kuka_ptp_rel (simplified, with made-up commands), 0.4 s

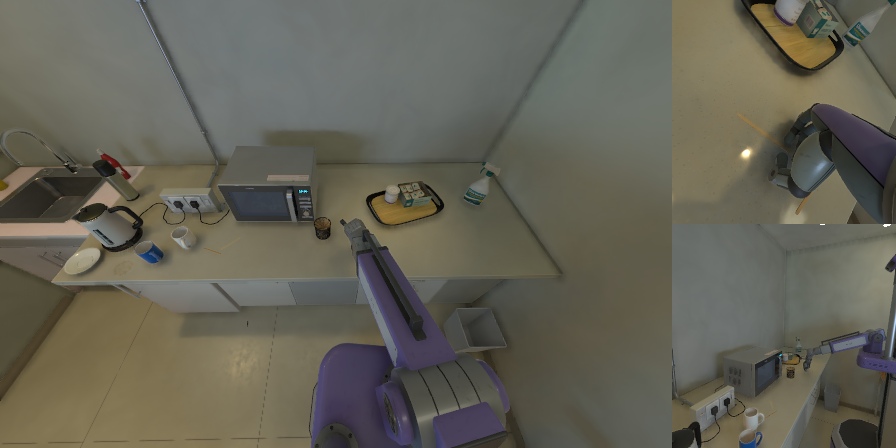R joints -16 70 63 -28 -63 81, 595 96 -2, -11 16 -98, 58 -79 -19, 3, tips 18 32 104, 18 63 104, 6 36 87, -9 31 79, -18 33 71. Torso joints 697. Base. Camera 32 177 879, 62 5 -78, 8 -100 0

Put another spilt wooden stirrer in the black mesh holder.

PTP_REL {A1 -0.04, A2 -0.52, A3 3.4, A4 -0.10, A5 0.10, A6 0.25}
GRIP(3.2)
SET_index({index_x -1.0, index_y 0.8, index_z -0.1})
